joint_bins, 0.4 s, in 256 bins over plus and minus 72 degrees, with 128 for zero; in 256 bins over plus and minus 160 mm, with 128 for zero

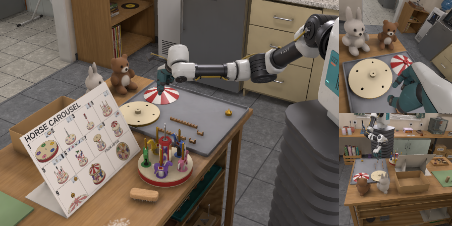R joints 9 45 84 9 -84 96, 424 -615 968, 24 2 -97, -9 -100 -4, 9, tips 15 30 124, 15 64 125, 7 44 75, -10 40 66, -21 40 59. Torso joints 455. Base. Camera 766 925 1860, -20 -82 -54, -97 24 0

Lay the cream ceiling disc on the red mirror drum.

128 128 128 128 128 128 23 128 128 128 128 128 128 128 128 128 128 128 128 128 128 128 128 107 86 137
